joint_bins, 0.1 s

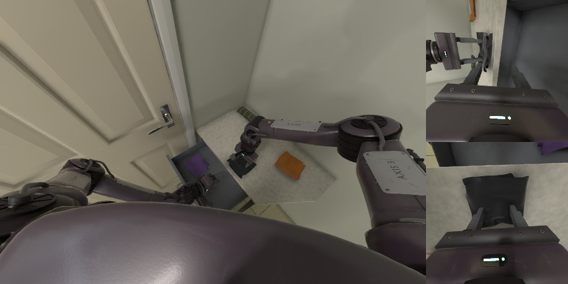R joints 78 19 -117 77 -57 -5 12, 475 -99 822, 0 0 -100, 67 74 0, 57. L joints 34 41 -114 97 42 -12 -45, 366 12 822, 64 -64 -43, -30 30 -90, 66. Torso joints 834. Base. Head 9 57. Camera 125 12 1531, 53 8 -84, 15 -99 0

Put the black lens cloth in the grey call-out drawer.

127 127 128 127 129 128 128 133 124 125 128 119 134 136 130 154 128 128 128 128 128 128
